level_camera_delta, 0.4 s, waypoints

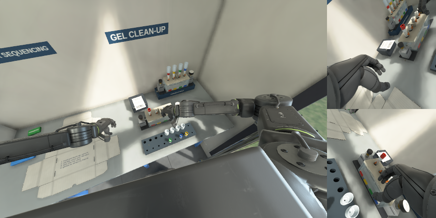R 22 583 328, -3 100 0, -73 -2 68, 31, tips 13 17 105, 20 61 105, 6 61 105, -8 34 53, -18 32 49. L -277 549 235, 0 100 0, -6 0 -100, 28, tips 13 -19 105, 20 -60 106, 5 -60 105, -8 -34 55, -18 -33 50. Base. Head -14 56. Camera 1533, 0 83 56, 100 0 0

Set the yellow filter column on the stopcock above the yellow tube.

R631578438500487497499t500500500i500501500m500500500r500500502l500501501 L500500500500500500501t500500500i500499500m500500500r500500500l500500500 B500500500
